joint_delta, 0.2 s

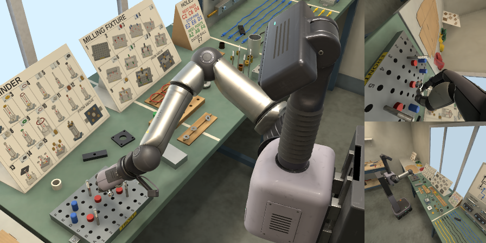R joints 115 26 55 115 -133 -57 57, 516 -7 923, 34 -38 -86, 74 67 0, 4, tips 13 27 104, 14 49 105, 6 38 53, -8 35 48. Torso joints 754. Base. Camera 54 645 1819, 26 -72 -65, -94 -34 -1

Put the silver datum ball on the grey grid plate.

R508582538450665581432496t502516494i502484494m500500500r499501499 B500500500
